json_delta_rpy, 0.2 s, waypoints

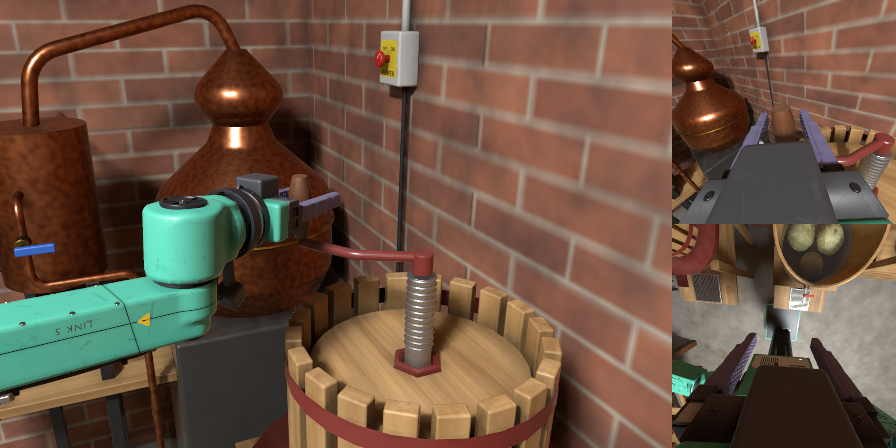R 331 12 1383, 0 0 -100, 0 -100 0, 80. L 556 716 1221, 75 65 -12, 66 -75 0, 46. Camera 339 90 1427, 35 87 -34, 93 -37 0

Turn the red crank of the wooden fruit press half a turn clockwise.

{"right": {"position": {"x": -0.8, "y": 0.4, "z": 0.2}}, "left": {"position": {"x": -39.5, "y": -34.3, "z": 11.4}, "rotation": {"roll": -0.6, "pitch": 0.3, "yaw": -0.3}, "grip": 0.58}}
